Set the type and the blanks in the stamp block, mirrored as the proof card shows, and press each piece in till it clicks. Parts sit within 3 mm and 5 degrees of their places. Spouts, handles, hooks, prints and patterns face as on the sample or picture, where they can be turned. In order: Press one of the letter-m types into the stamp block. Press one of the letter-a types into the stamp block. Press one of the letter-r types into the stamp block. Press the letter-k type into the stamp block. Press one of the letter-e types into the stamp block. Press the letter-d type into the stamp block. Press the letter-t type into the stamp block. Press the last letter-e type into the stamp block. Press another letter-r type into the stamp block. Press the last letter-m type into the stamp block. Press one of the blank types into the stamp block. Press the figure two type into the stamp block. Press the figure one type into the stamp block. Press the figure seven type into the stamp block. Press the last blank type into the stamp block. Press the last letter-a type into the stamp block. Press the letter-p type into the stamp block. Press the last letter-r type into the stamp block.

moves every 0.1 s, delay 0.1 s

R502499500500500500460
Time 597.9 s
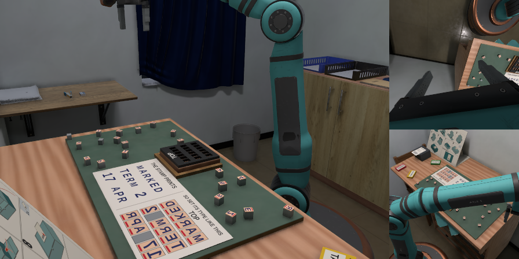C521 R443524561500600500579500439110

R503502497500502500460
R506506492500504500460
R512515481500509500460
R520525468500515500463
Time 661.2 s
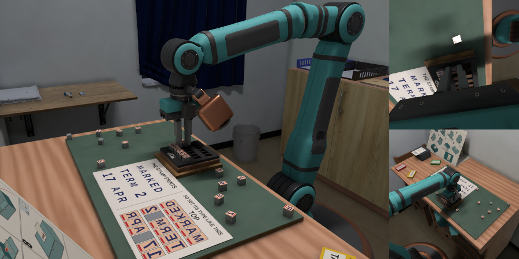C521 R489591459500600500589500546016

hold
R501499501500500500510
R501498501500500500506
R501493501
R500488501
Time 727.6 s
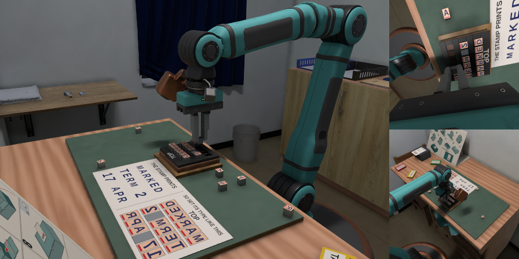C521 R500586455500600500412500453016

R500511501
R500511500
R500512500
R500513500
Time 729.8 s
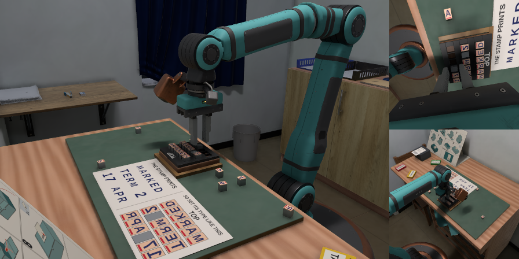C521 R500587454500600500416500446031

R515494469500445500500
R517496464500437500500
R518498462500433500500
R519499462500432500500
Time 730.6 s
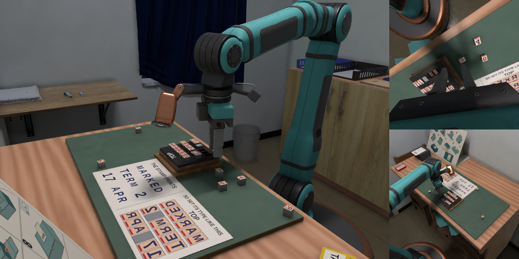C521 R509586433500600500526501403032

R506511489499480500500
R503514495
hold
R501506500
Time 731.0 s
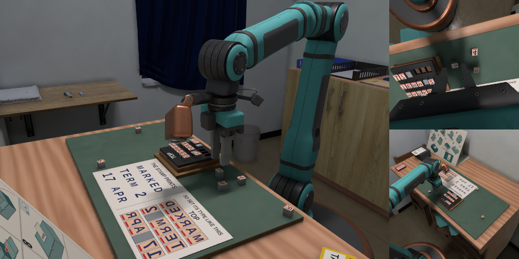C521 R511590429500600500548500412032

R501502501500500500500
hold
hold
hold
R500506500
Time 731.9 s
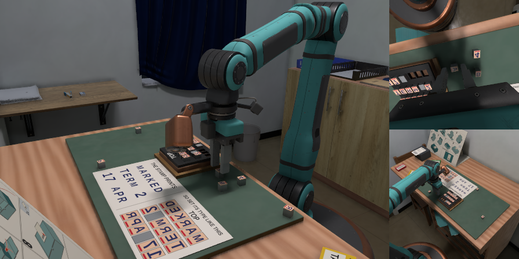C521 R511594429500600500548500412032

hold
hold
hold
R501499500500500500469
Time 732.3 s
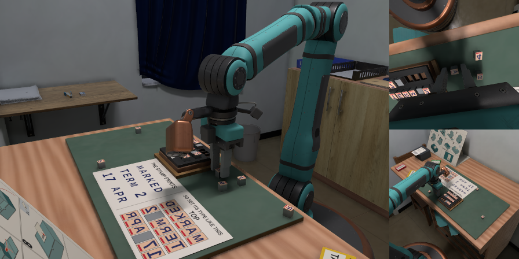C521 R511596429500600500548500412032

hold
hold
R500499501
hold
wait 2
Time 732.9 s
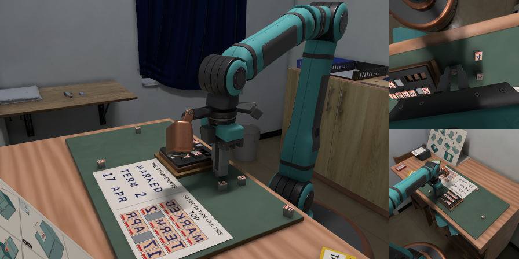C521 R511596429500600500548500412016

R501491501
R501483501500501500500
R500471503500506500500
R498466507500514500500
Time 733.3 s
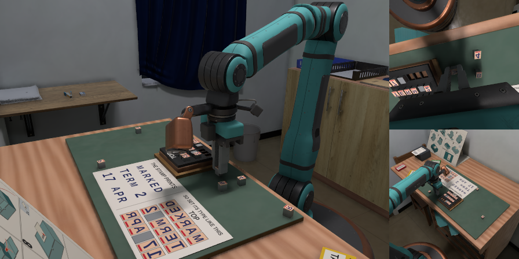C521 R511594429500600500548500412016

R494466515500528500500
R491472522500542500500
R488482528500554500500
R486490532500562500500
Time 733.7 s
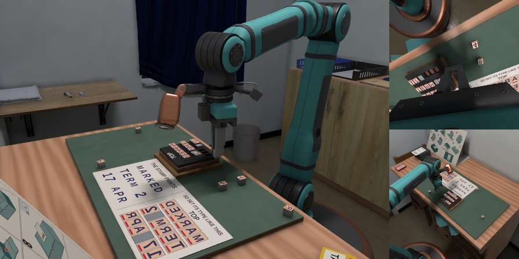C521 R509584433500600500519500402016

R486496534500566500500
R486498534501568500500
R486500533501566500500
R487502531501561500500
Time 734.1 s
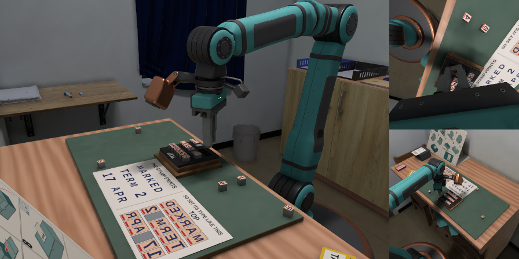C521 R504582444500600499444499417016

R490505525501548500500
R493507518501535500500
R496508511501520500500
R498507506
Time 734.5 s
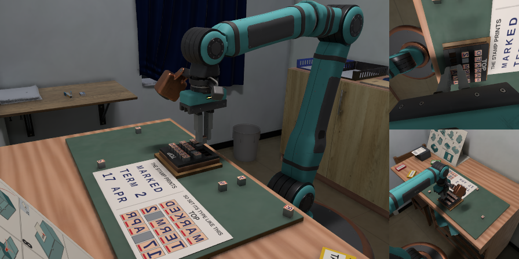C521 R502584450500600500414500448016

hold
hold
R501500500
hold
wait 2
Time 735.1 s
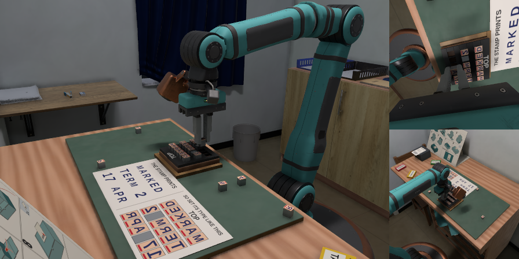C521 R501586451500600500412500453016

R501503501
R501508501
R501511501
R501511501
R501512501
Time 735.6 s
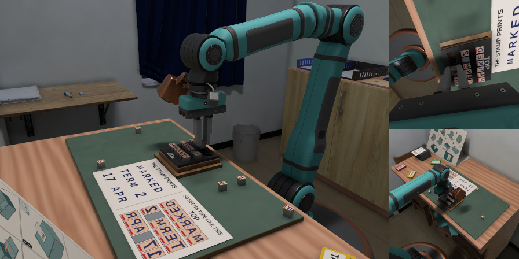C521 R501588451500600500412500453016

R501513501
R500514501
R500513500
R500512501
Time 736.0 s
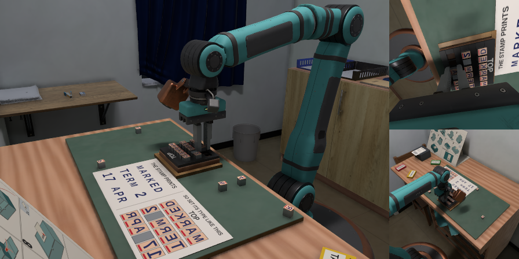C521 R501591451500600500412500453016

hold
R500505501
R500499501
R500498501
hold
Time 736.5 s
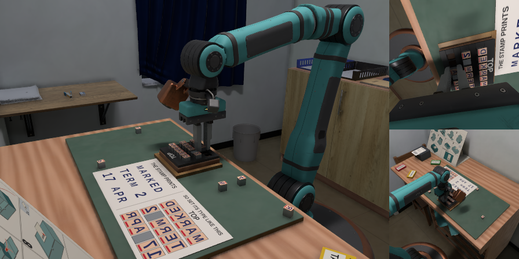C521 R501591451500600500412500453016

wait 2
R501499501500500501510
R501498501500500501506
R501494501
R499488500
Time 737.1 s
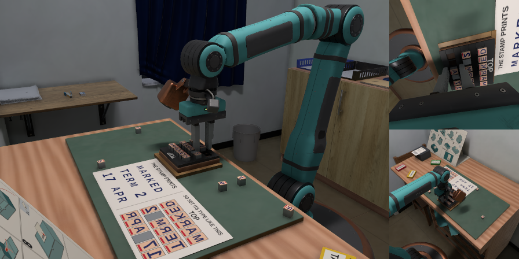C521 R501591451500600500412500453022

R492484499
R481484497500499500510
R461487494500498500500
R441491490500496499500
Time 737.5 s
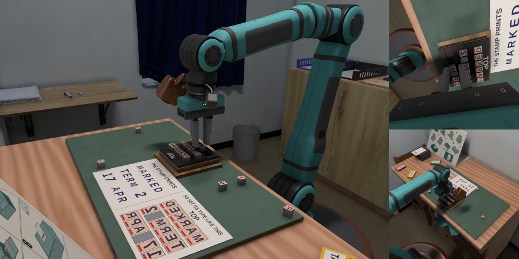C521 R500587451499600500412499452031

R423494487500495500500
R412497485500494500500
R407498485500494500500
R405499485500494500500
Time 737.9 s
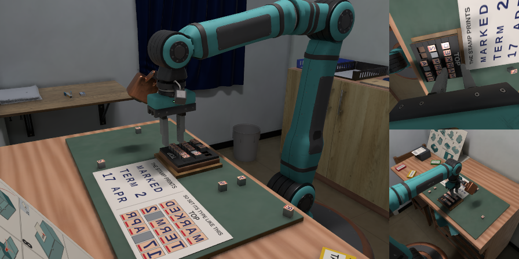C521 R479585447500600500414500448032

R408500485500494501500
R415502486500494501500
R433505489
R452508492499497501500
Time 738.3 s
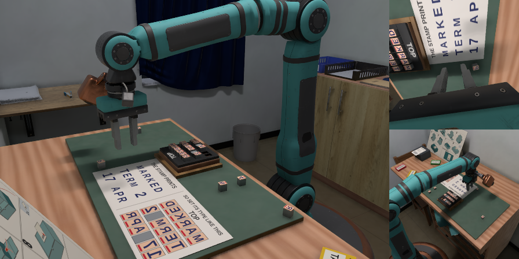C521 R450585443501600500418501443032

R473511495499498501500
R488512498
R497510499
hold
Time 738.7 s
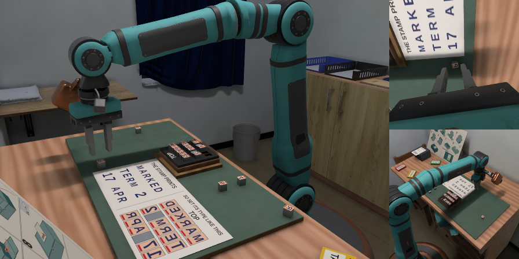C521 R438589441500600500420500440032

hold
hold
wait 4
R502498499
hold
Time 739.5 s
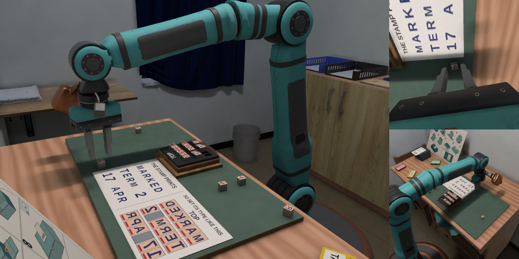C521 R438590441500600500420500440032

hold
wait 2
R501506501
R501512501
R501517501
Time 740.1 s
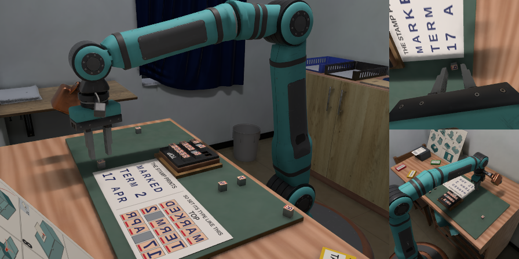C521 R438590440500600500420500440032

R501515500
R501510500
hold
hold
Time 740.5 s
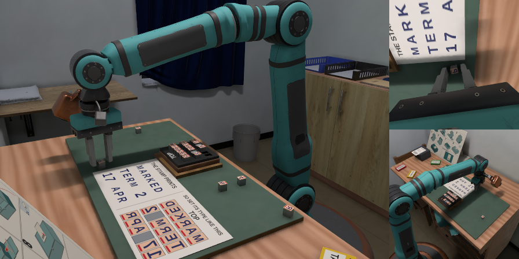C521 R438595440500600500420500440032

hold
R502499501500500500469
hold
hold
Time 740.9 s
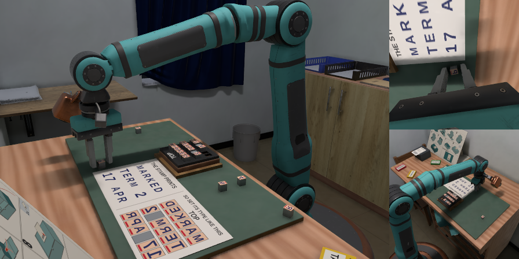C521 R438596440500600500420500440027

hold
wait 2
R501491500
R502482500
R508471500
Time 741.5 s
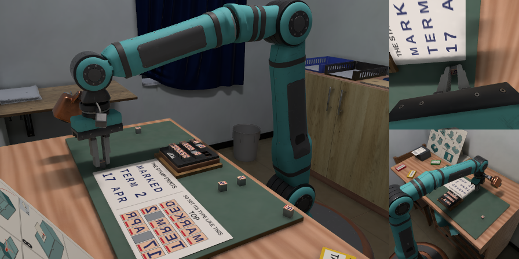C521 R438596441500600500420500440016

R517465502500501500500
R534466504500502500500
R551471506500504500500
R566481508500504500500
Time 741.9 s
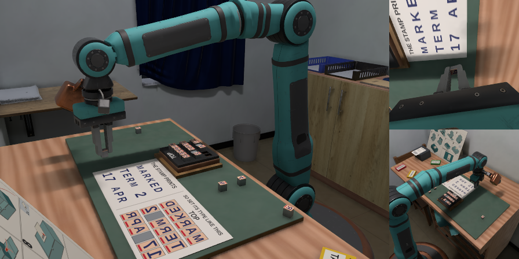C521 R442587441500600500419500441016

R575489508500505500500
R580495509500505500500
R581498509500505500500
R582498510500505500500
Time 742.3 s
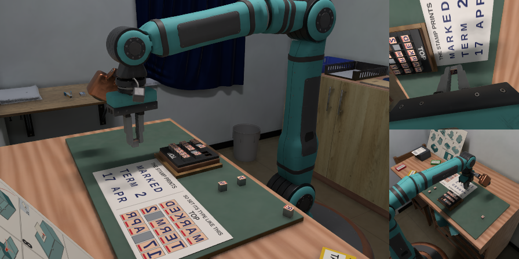C521 R466582443499600500416499446016

R581499510500505499500
R578500509500505499500
R572502508500505499500
R557505507
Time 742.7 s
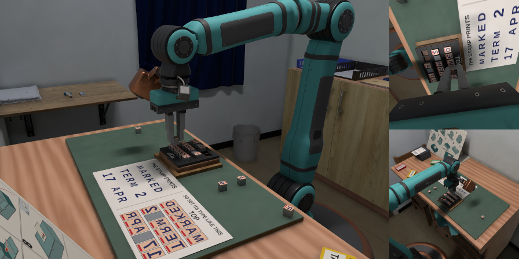C521 R487582446499600500414499450016

R541507506
R524508503500501499500
R512507501
hold
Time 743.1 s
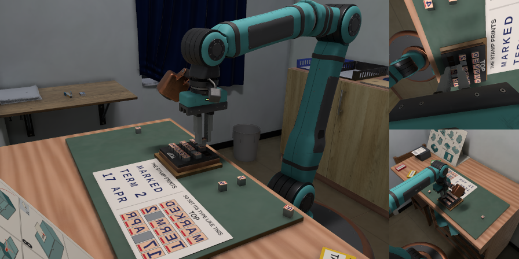C521 R502584447500600500412500452016

hold
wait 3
R500499501
R500499502
hold
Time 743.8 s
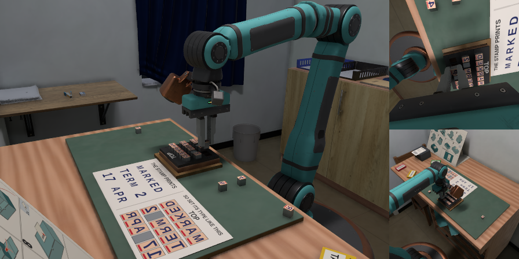C521 R503586447500600500412500453016

hold
hold
hold
R500504500
R500508500
